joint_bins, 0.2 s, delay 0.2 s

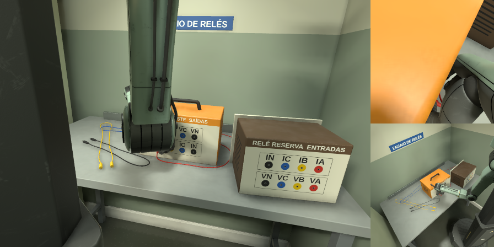R joints -62 7 91 -24 -99 116, 368 367 892, -1 31 -95, 58 -77 -26, 0, tips 24 43 128, 27 66 132, 8 54 75, -14 53 66. Torso joints 814. Base. Camera -109 -257 1271, 67 67 -31, 71 -70 4

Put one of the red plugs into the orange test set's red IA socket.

128 128 128 128 128 128 0 129 132 126 129 126 126 128 128 128 128 128 128 128 128 128 128
